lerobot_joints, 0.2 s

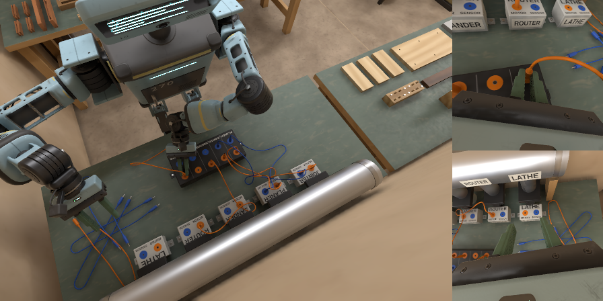R joints 123 74 -77 118 -100 75 -144, 527 -354 291, 61 10 -78, 16 -99 0, 46. L joints 121 -7 -119 115 32 -78 118, 418 -113 67, 71 -29 -64, -38 -92 -1, 11. Torso joints 423. Base. Camera 725 -95 935, -34 19 -92, 45 89 2
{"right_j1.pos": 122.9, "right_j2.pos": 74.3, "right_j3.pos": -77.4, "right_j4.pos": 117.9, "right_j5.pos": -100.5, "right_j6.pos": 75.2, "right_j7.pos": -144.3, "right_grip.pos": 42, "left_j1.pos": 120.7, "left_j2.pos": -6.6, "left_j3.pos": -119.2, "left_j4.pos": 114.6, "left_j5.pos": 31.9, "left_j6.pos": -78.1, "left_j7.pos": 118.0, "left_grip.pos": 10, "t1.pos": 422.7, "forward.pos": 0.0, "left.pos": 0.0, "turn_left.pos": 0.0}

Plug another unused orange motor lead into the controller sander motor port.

{"right_j1.pos": 123.0, "right_j2.pos": 74.3, "right_j3.pos": -77.4, "right_j4.pos": 117.7, "right_j5.pos": -100.4, "right_j6.pos": 75.3, "right_j7.pos": -144.5, "right_grip.pos": 42, "left_j1.pos": 120.5, "left_j2.pos": -6.5, "left_j3.pos": -119.0, "left_j4.pos": 113.9, "left_j5.pos": 33.6, "left_j6.pos": -76.8, "left_j7.pos": 116.8, "left_grip.pos": 0, "t1.pos": 421.9, "forward.pos": 0.0, "left.pos": -0.1, "turn_left.pos": 0.0}
